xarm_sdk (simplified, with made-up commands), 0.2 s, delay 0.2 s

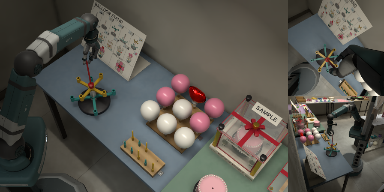R 318 463 339, -37 -48 -80, 49 63 -60, 9, tips 15 30 124, 16 64 125, 7 43 73. Base. Camera 574 -633 1597, 1 58 -82, 100 -1 1
arm.set_servo_cartesian([317.7, 463.4, 339.5, -142.8, 0.0, 142.2])
arm.set_gripper_position(81)
arm.move_thumb(15.5, 29.6, 124.4)
arm.move_index(15.5, 64.4, 125.2)
arm.move_middle(6.6, 43.2, 73.5)
base.move(0.0, 0.0, 0.0)

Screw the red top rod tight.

arm.set_servo_cartesian([314.4, 463.3, 339.4, -142.9, 0.0, 193.1])
arm.set_gripper_position(83)
arm.move_thumb(15.3, 29.5, 124.4)
arm.move_index(14.7, 63.4, 125.1)
arm.move_middle(6.5, 43.3, 73.8)
